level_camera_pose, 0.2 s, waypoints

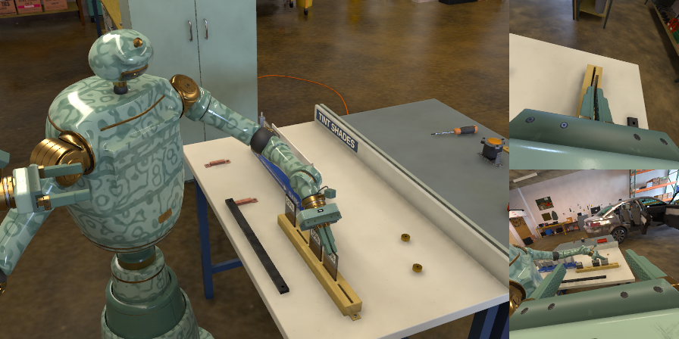R -365 548 886, 91 7 40, 41 -3 -91, 110. L 193 910 1098, 28 60 -75, -93 0 -36, 4. Base. Camera 1025, -1 51 86, 100 2 0
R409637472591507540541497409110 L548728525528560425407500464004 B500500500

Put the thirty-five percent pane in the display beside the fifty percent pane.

L549721525529560425407500464000
